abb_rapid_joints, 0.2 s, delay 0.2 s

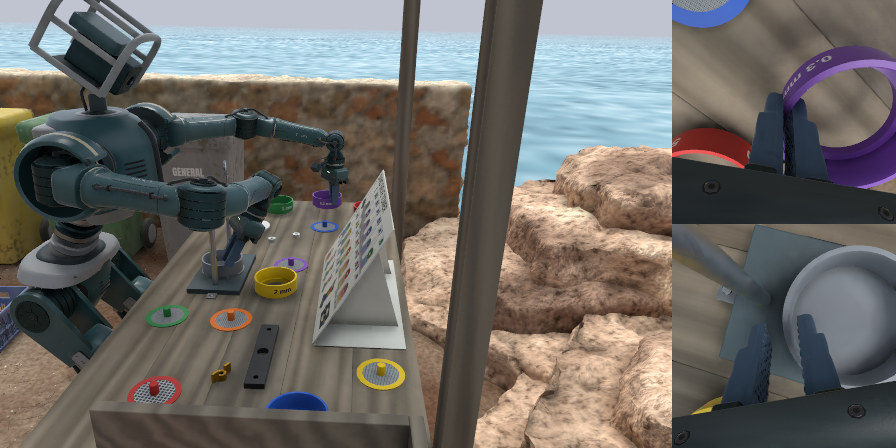R joints 87 15 -98 95 -70 100 -127, 330 -48 68, -44 -23 -87, -47 88 0, 21. L joints 91 49 -104 50 -81 80 -148, 564 467 55, -1 0 -100, -53 85 0, 4. Torso joints 300. Base. Camera 645 -1167 613, -4 93 -37, 100 5 2
T_ROB_R: MoveAbsJ [86.7,14.9,-98.0,95.2,-70.4,99.5,-127.2], vmax, fine, tool0;
T_ROB_R: g_MoveTo 20.8;
T_ROB_L: MoveAbsJ [90.7,48.8,-104.1,50.1,-80.9,80.3,-147.6], vmax, fine, tool0;
T_ROB_L: g_MoveTo 3.9;
Set_torso [300.2];
Set_base [0.0,0.0,0.0];

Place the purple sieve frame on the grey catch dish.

T_ROB_R: MoveAbsJ [89.8,23.8,-94.4,87.0,-61.7,98.8,-114.6], vmax, fine, tool0;
T_ROB_R: g_MoveTo 23.8;
T_ROB_L: MoveAbsJ [98.7,52.4,-103.4,71.9,-82.9,85.5,-117.8], vmax, fine, tool0;
T_ROB_L: g_MoveTo 0.0;
Set_torso [301.7];
Set_base [0.0,-0.1,0.0];
